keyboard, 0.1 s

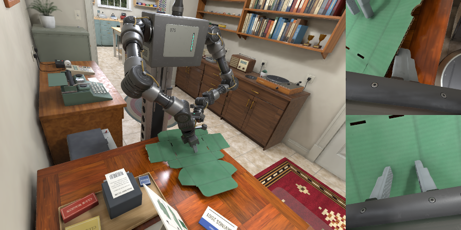R 198 641 731, 38 91 16, 38 1 -93, 42. L 198 643 897, -31 65 -69, -55 47 69, 0. Base. Camera 668, 7 52 85, 99 -13 0

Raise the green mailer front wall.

R> f5 x1 L> d1 r1
